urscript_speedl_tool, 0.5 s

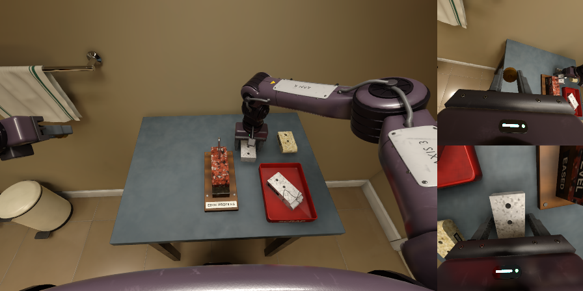R 116 619 452, 0 100 0, -100 0 7, 78. L -375 347 299, 15 71 69, 96 -27 6, 29. Base. Head -2 53. Camera 633, 0 80 60, 100 0 0

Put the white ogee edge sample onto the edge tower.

speedl(in_tool([-0.001, 0.000, -0.001, -0.01, 0.00, 0.00]), a=5) # right
rq_move(167) # right
speedl(in_tool([0.000, 0.000, 0.000, 0.00, 0.00, 0.00]), a=5) # left
rq_move(255) # left
set_base([0.000, 0.000, 0.000])
set_head([0.00, 0.00])
